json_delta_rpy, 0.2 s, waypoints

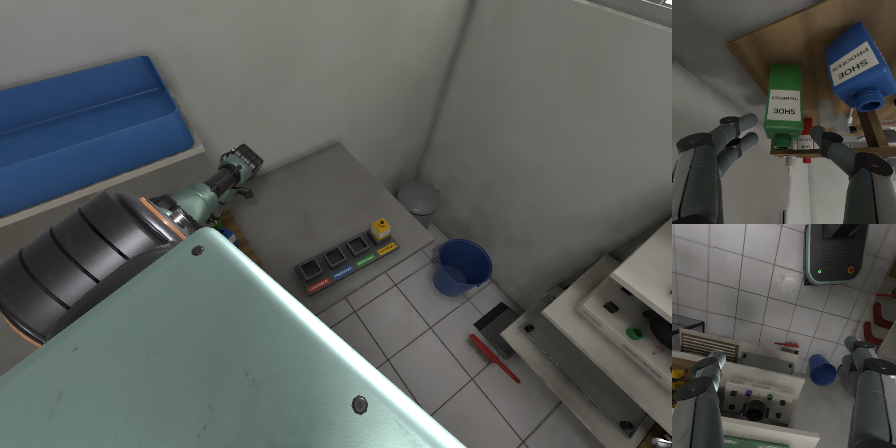R 374 -403 315, 0 0 -100, 0 100 0, 126, tips 0 -75 146, 12 74 147, -12 74 147. L 271 699 118, -52 42 -74, -62 -78 -1, 57, tips 0 38 145, 12 -37 146, -12 -37 146. Base. Head 40 55. Camera 108 46 823, 44 37 -82, 64 -77 0

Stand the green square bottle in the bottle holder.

{"right": {"position": {"x": 0.0, "y": 0.1, "z": 0.0}}, "left": {"position": {"x": -8.4, "y": 6.7, "z": -12.9}, "rotation": {"roll": 0.0, "pitch": -0.1, "yaw": 0.2}, "thumb": {"thumb_x": 0.0, "thumb_y": -0.4, "thumb_z": 0.0}, "index": {"index_x": 0.0, "index_y": 0.2, "index_z": 0.1}, "middle": {"middle_x": 0.0, "middle_y": 0.3, "middle_z": 0.1}}, "base": {"forward": -0.1, "left": 0.0, "turn_left": 0.0}, "head": {"pan": -0.1, "tilt": 0.0}}
